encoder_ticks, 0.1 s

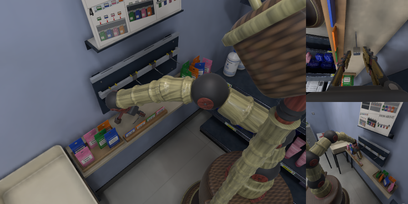R joints -51 11 46 68 -33 65 118, 515 375 42, 33 -38 -86, 77 64 1, 42. Torso joints 23. Base. Camera -162 465 935, 62 -16 -77, -29 -96 -3
1472,2168,2570,2817,1673,2791,3387,42,23,0,0,2048

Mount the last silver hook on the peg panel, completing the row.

1474,2168,2573,2819,1670,2785,3389,18,23,0,0,2048
